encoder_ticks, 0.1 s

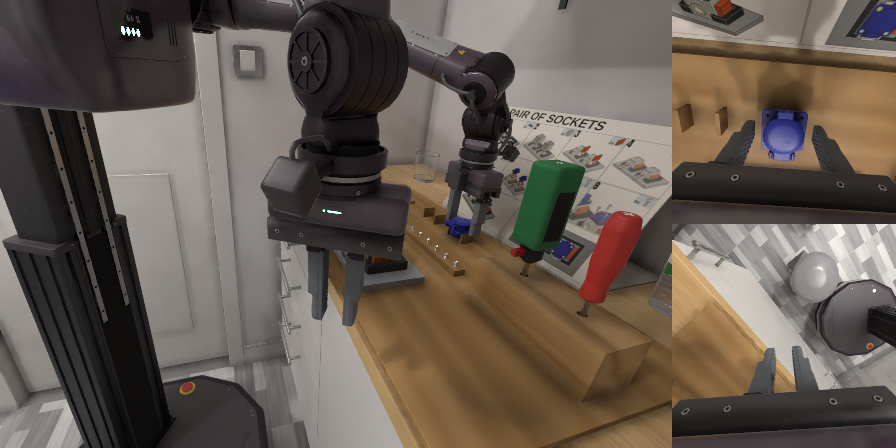R joints 104 47 -116 106 -73 5 60, 467 -223 116, 1 0 -100, -100 5 -1, 19. L joints 89 9 -128 35 -65 29 -27, 653 209 45, 0 0 -100, 49 -87 0, 66. Torso joints 838. Base. Camera 512 -476 317, -17 90 -41, 98 21 5
3236,2584,730,3251,1222,2101,2734,19,3055,2148,595,2442,1314,2381,1736,66,838,0,0,2048

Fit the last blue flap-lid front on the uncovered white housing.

3236,2584,730,3251,1222,2101,2733,19,3054,2146,593,2439,1315,2383,1735,66,838,0,0,2048
